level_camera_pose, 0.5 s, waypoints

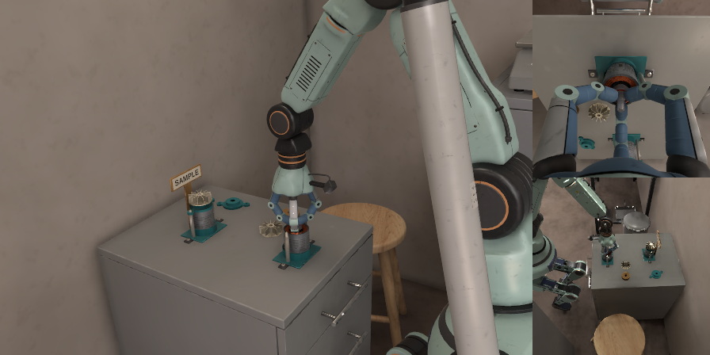R 30 549 984, 0 100 0, -90 0 -43, 12, tips 0 -14 130, 12 7 130, -12 7 130. Base. Camera 624, -3 40 92, 100 6 0
R508637496500600500410500457012t500500500i500500500m500500500 B500500500

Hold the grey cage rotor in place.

R508641496500600499410500457000t500508495i487493492m513493491
